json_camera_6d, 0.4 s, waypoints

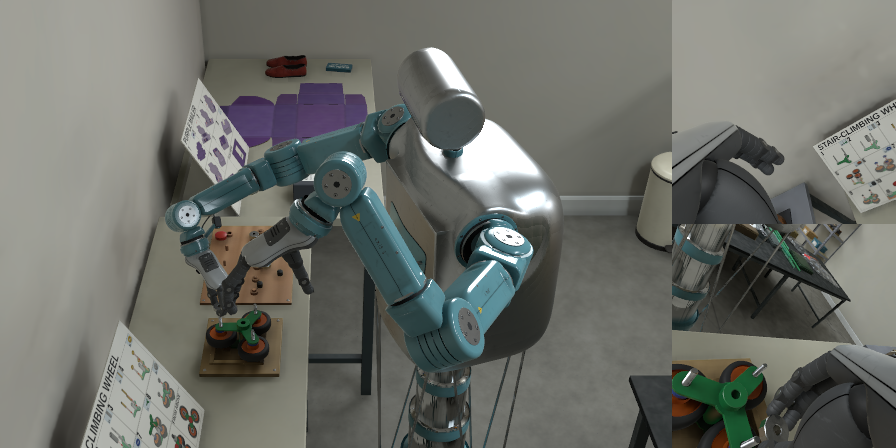R -268 186 2014, -1 82 58, 60 46 -65, 19, tips 14 29 124, 24 63 125, 6 63 125. L -99 105 1317, 0 82 58, 96 -16 24, 96, tips 15 12 123, 21 -106 124, 4 -106 125. Base. Camera 1437, 0 -82 -58
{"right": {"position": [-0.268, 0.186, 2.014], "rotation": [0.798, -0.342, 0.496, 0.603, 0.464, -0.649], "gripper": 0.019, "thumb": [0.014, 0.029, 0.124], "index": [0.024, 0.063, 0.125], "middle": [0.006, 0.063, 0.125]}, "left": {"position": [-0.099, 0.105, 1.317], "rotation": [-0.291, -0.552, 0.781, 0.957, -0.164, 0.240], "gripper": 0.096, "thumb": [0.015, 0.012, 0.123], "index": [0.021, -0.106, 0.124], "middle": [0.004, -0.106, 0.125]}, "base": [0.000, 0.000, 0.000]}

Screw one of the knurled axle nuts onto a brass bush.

{"right": {"position": [-0.268, 0.197, 2.020], "rotation": [0.801, -0.335, 0.496, 0.599, 0.450, -0.663], "gripper": 0.004, "thumb": [0.015, 0.047, 0.119], "index": [0.022, 0.054, 0.122], "middle": [0.005, 0.055, 0.122]}, "left": {"position": [-0.099, 0.105, 1.317], "rotation": [-0.291, -0.552, 0.781, 0.957, -0.164, 0.240], "gripper": 0.096, "thumb": [0.015, 0.012, 0.123], "index": [0.021, -0.106, 0.124], "middle": [0.004, -0.106, 0.125]}, "base": [0.000, 0.000, 0.000]}
